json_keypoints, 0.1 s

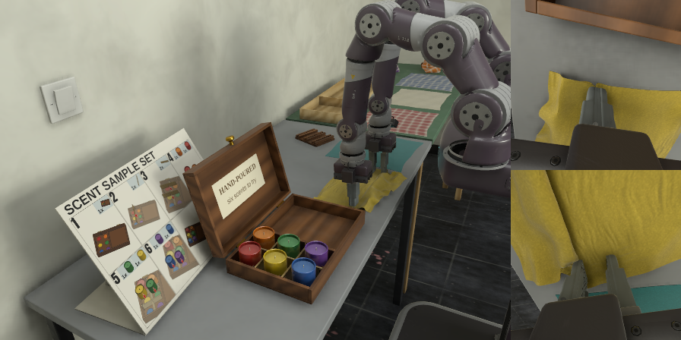R 344 -90 14, -6 1 -100, 100 -6 -6, 25. L 347 133 14, -7 0 -100, 100 1 -7, 0. Base. Camera 10 1146 650, 49 -75 -45, -85 -52 -6
{"right": {"points": [350.5, -90.5, 134.2, 321.2, -88.4, 15.6, 366.3, -90.9, 13.1]}, "left": {"points": [355.2, 132.7, 133.6, 357.0, 132.8, 13.2, 337.0, 132.7, 14.6]}, "base": [0.0, 0.0, 0.000]}

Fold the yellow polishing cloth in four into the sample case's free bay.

{"right": {"points": [351.3, -90.2, 130.5, 317.4, -87.9, 12.3, 371.5, -90.9, 9.2]}, "left": {"points": [354.6, 133.1, 136.9, 366.3, 133.2, 15.8, 326.4, 132.9, 18.6]}, "base": [0.0, 0.1, 0.000]}
